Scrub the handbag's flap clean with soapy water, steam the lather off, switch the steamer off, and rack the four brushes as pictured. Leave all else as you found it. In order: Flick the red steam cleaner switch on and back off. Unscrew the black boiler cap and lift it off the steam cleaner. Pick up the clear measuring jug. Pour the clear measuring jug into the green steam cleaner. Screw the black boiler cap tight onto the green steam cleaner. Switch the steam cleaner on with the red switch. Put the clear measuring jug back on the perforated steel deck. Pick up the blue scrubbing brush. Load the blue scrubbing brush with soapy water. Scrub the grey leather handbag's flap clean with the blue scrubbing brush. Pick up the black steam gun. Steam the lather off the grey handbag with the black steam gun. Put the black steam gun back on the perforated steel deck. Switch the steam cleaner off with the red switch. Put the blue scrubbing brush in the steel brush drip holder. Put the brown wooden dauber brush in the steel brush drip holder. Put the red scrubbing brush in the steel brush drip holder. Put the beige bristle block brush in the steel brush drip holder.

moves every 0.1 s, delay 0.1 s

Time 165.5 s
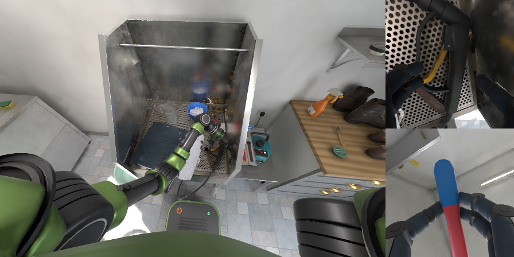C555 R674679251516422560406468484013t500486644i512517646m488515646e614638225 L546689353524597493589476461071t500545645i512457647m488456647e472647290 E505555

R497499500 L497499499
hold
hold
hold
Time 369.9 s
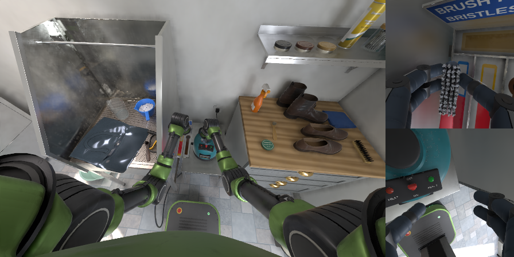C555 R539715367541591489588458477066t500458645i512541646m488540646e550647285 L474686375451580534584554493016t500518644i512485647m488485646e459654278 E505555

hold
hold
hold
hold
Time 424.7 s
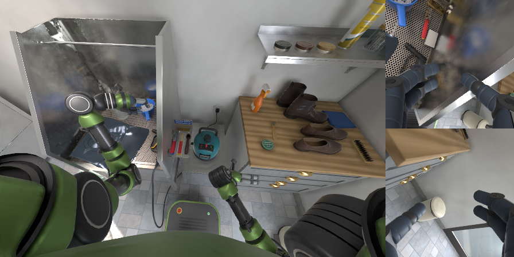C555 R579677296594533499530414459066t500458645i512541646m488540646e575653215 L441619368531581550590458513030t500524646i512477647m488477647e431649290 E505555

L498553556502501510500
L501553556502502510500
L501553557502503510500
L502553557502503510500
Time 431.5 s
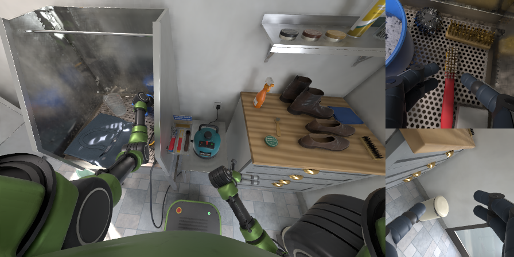C555 R579677296594533499530414459066t500458645i512541646m488540646e575653214 L442680430498582557600500503030t500524646i512477647m488477647e440636312 E505555

hold
L501508504t500505500i500496500m500495500
L502517510
L503523514m500496500
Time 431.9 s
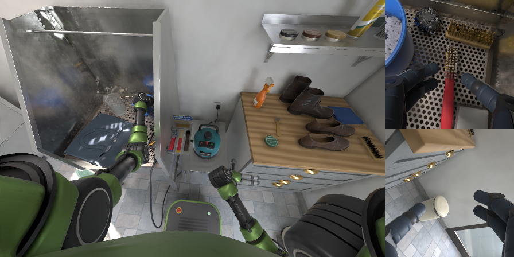C555 R579677296594533499530414459066t500458645i512541646m488540646e575653215 L442681431498582557600500504034t500526646i512475647m488475647e440635313 E505555

L502523515500501500500
L502519512
L501515510
L500511508
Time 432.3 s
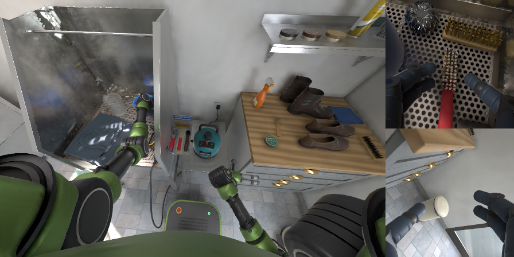C555 R579677296594533499530414459066t500458645i512541646m488540646e575653214 L443689436498582557600500503039t500529646i512473647m488473647e439629319 E505555

L500509507
L500506504
hold
hold
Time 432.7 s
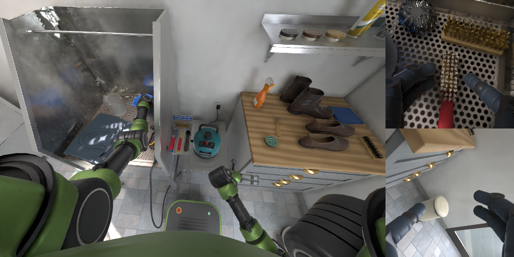C555 R579677296594533499530414459066t500458645i512541646m488540646e575653214 L443692438498582557600500503039t500529646i512473647m488473647e439625323 E505555

hold
hold
hold
hold
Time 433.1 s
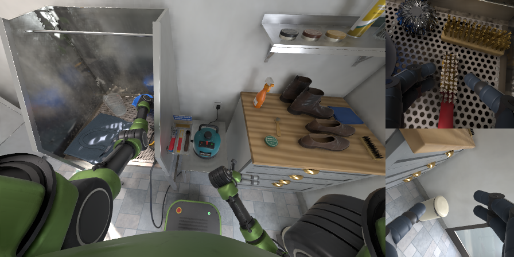C555 R579677296594533499530414459066t500458645i512541646m488540646e575653214 L443692438498582557600500503039t500529646i512473647m488473647e439625323 E505555

L500499498
hold
hold
L500498498
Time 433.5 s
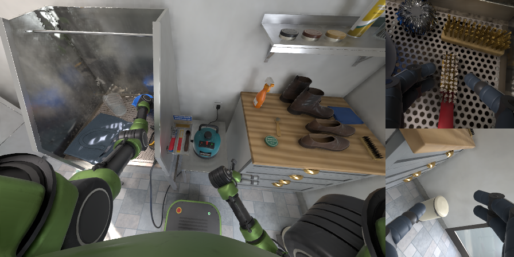C555 R579677296594533499530414459066t500458645i512541646m488540646e575653214 L443692438498582557600500503039t500529646i512473647m488473647e439625323 E505555

hold
hold
hold
hold
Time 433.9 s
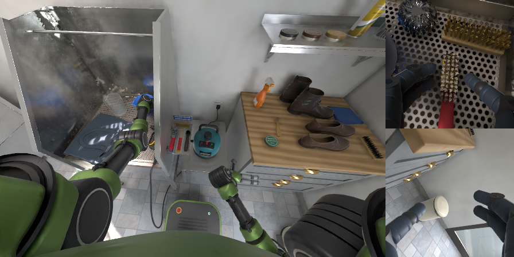C555 R579677296594533499530414459066t500458645i512541646m488540646e575653214 L443692438498582557600500503039t500529646i512473647m488473647e439625322 E505555

hold
hold
hold
hold
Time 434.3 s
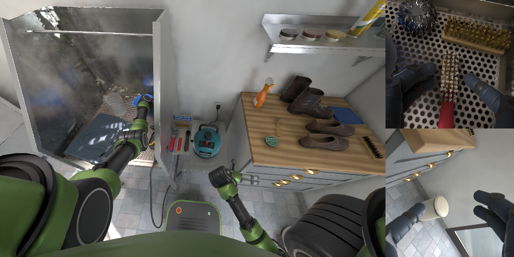C555 R579677296594533499530414459066t500458645i512541646m488540646e575653214 L443692438498582557600500503039t500529646i512473647m488473647e439625322 E505555

hold
hold
Lt500494500i500506500m500505500
hold
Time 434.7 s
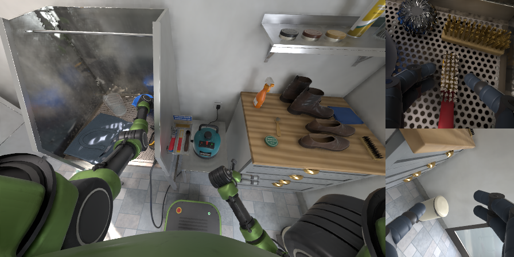C555 R579677296594533499530414459066t500458645i512541646m488540646e575653214 L443692438498582557600500503037t500528646i512474647m488473647e439625322 E505555

Lt500494500i500506500m500505500
Lt500494500i500506500m500505500
Lt500494500i500506500m500505500
Lt500494500i500506500m500505500
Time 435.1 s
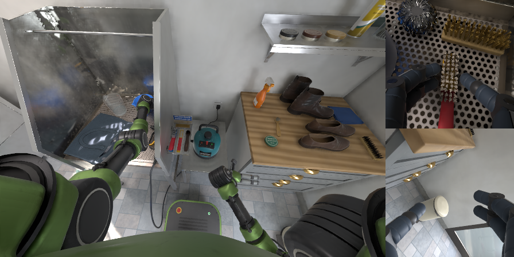C555 R579677296594533499530414459066t500458645i512541646m488540646e575653214 L443692438498582557600500503024t500521646i512481647m488479647e439625322 E505555

Lt500497500i500503500m500505500
Lt500500499i500501499m500505500
Lt500495498i500505498m500502499
Lt500486495i500511496m500508497
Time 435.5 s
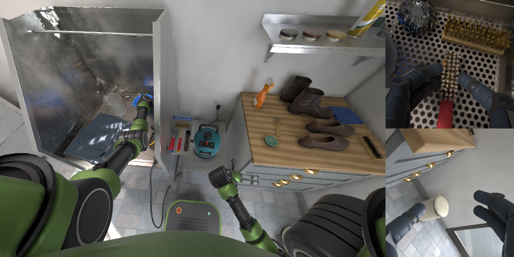C555 R579677296594533499530414459066t500458645i512541646m488540646e575653214 L443692438498582557600500503020t500519646i512482647m488483647e439626322 E505555

Lt500479491i500517494m500513495
Lt500477490i500519493m500515494
L500494499t500479490m500516493
L500485499t500480491i500519492
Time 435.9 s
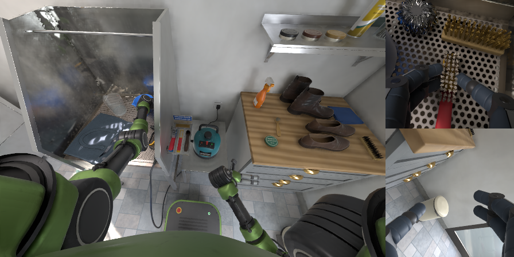C555 R579677296594533499530414459066t500458645i512541646m488540646e575653214 L443692438498582557600500503016t500516645i512483647m488483646e439626322 E505555

L500478499
L500473498
L501472498
L501471499
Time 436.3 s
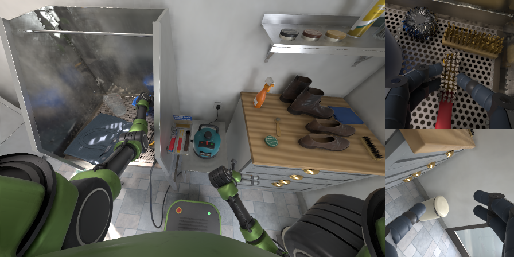C555 R579677296594533499530414459066t500458645i512541646m488540646e575653214 L443686438498582557600500503016t500516645i512483647m488483646e439628320 E505555

L500476499
L500485499
hold
hold
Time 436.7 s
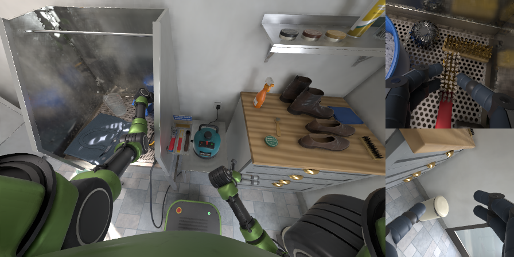C555 R579677296594533499530414459066t500458645i512541646m488540646e575653214 L443679438498582557600500503016t500516645i512483647m488483646e439628320 E505555

hold
hold
hold
hold
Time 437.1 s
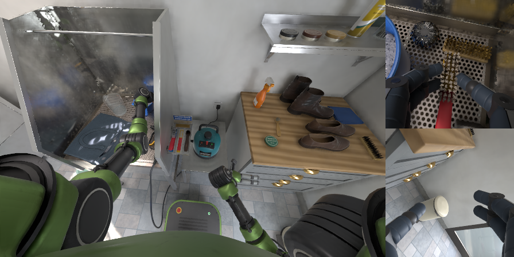C555 R579677296594533499530414459066t500458645i512541646m488540646e575653214 L443679438498582557600500503016t500516645i512483647m488483646e439628320 E505555

hold
hold
hold
hold
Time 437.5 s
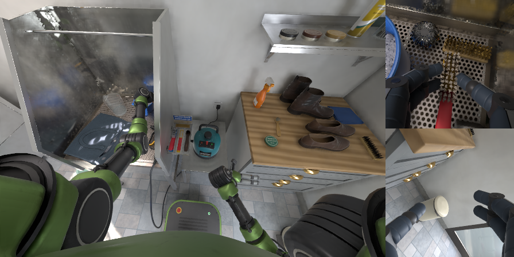C555 R579677296594533499530414459066t500458645i512541646m488540646e575653214 L443679438498582557600500503016t500516645i512483647m488483646e439628320 E505555

hold
hold
hold
hold
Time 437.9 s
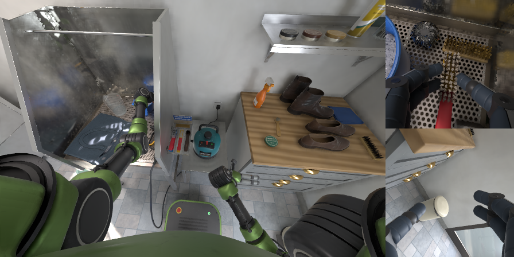C555 R579677296594533499530414459066t500458645i512541646m488540646e575653214 L443679438498582557600500503016t500516645i512483647m488483646e439628320 E505555

hold
hold
hold
hold
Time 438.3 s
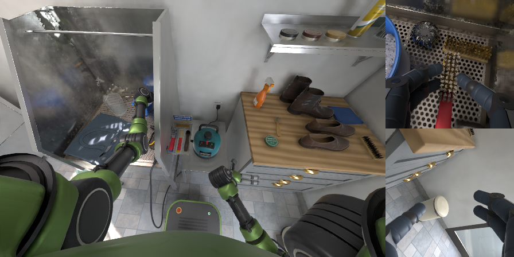C555 R579677296594533499530414459066t500458645i512541646m488540646e575653214 L443679438498582557600500503016t500516645i512483647m488483646e439628320 E505555

hold
hold
hold
hold
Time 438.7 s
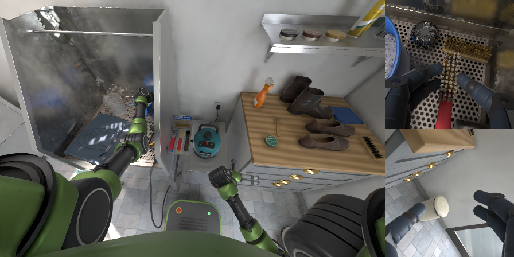C555 R579677296594533499530414459066t500458645i512541646m488540646e575653214 L443679438498582557600500503016t500516645i512483647m488483646e439628320 E505555

hold
hold
hold
hold
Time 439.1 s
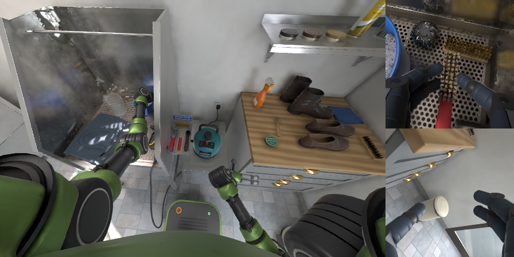C555 R579677296594533499530414459066t500458645i512541646m488540646e575653214 L443679438498582557600500503016t500516645i512483647m488483646e439628320 E505555

hold
hold
hold
hold
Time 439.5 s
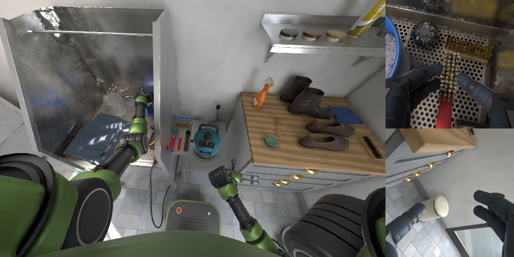C555 R579677296594533499530414459066t500458645i512541646m488540646e575653214 L443679438498582557600500503016t500516645i512483647m488483646e439628320 E505555

hold
hold
Lt500481492i500520492m500517493
hold
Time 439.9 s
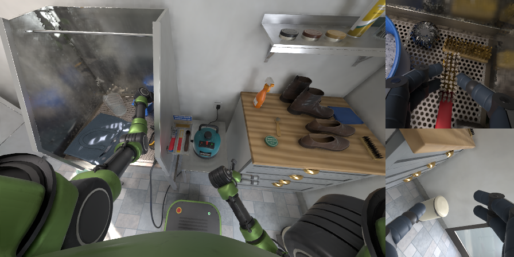C555 R579677296594533499530414459066t500458645i512541646m488540646e575653214 L443679438498582557600500503016t500516645i512483647m488483646e439628320 E505555

hold
L496481481502500494500
L492464462503500489500
L491448448504500486500
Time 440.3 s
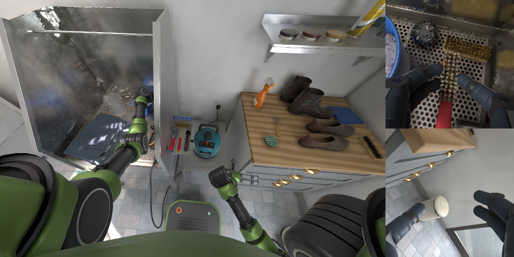C555 R579677295594533499530414460066t500458645i512541646m488540646e575653214 L442674433502581558600495503016t500516645i512483647m488483646e438633315 E505555

L494442445503500486500
L497439446501500488500
L499439447500500489500
L501439448499501491500
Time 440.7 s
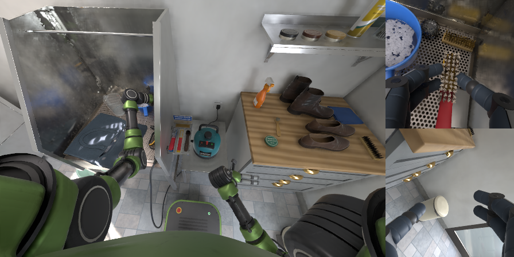C555 R579677296594533499530414459066t500458645i512541646m488540646e575653215 L441655416514578560598480503016t500516645i512483647m488483646e436642303 E505555

L501439448499501491500
L501439447499501492500
L500439447499500492500
L500439446499501492500
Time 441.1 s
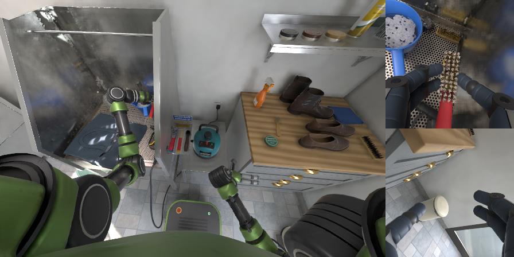C555 R579677296594533499530414459066t500458645i512541646m488540646e575653215 L441637401521577560596472502016t500516645i512483647m488483646e434645297 E505555

L500439447499501492500
L501440447500501493500
L502440447500501494500
L504441445500502494500
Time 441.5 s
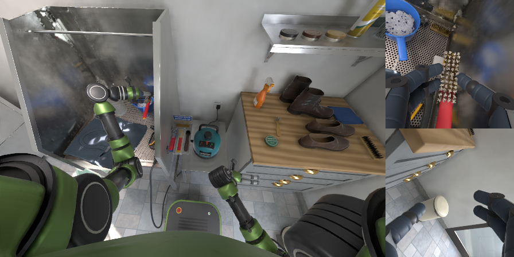C555 R579677296594533499530414459066t500458645i512541646m488540646e575653215 L441618384528575560593464502016t500516645i512483647m488483646e430645297 E505555

L507442444500504494500
L513444444500506494500
L520447446500508494500
L536457452498511495500
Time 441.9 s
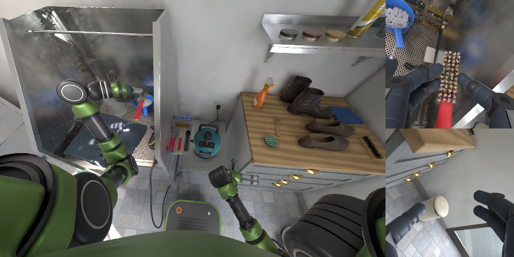C555 R579677296594533499530414459066t500458645i512541646m488540646e575653215 L445597364536573558590457497016t500516645i512483647m488483646e425642300 E505555

L551469462497513497500
L565487477496514498500
L572504490496513500500
L572521501497509502500
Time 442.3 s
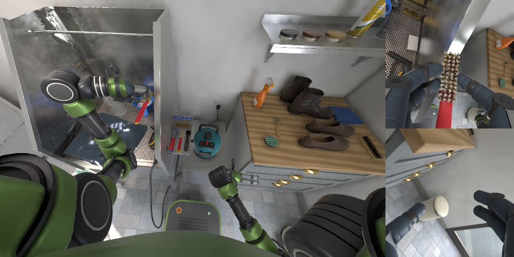C555 R579677296594533499530414459066t500458645i512541646m488540646e575653215 L460590355545573551588455487016t500516645i512483647m488483646e431639306 E505555

L567534508498504505500
L559547511499500509500
L549556511501496514500
L535565511502494518500
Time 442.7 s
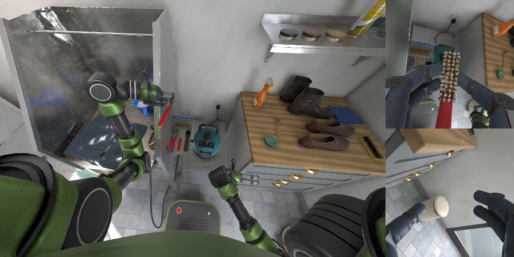C555 R579677296594533499530414459066t500458645i512541646m488540646e575653215 L484604358540579547591463485016t500516645i512483647m488483646e447646299 E505555

L522571512503492521500
L512575512503492523500
L506577512503493524500
L503578512503494525500
